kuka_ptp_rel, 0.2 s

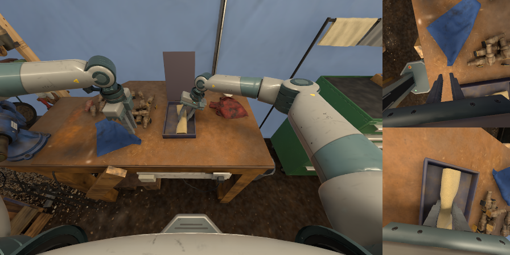R joints 82 18 -95 80 -84 60 -122, 666 49 80, -1 41 -91, -1 91 41, 34. L joints 99 53 -99 124 -86 86 -20, 501 260 190, 0 0 -100, 100 0 0, 22. Torso joints 773. Base. Head 0 50. Camera 134 2 641, 64 0 -77, 0 -100 0

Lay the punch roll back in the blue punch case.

R: PTP_REL {A1 1.24, A2 -1.43, A3 -1.53, A4 -0.38, A5 -1.25, A6 1.94, A7 1.85}
R: GRIP(24.1)
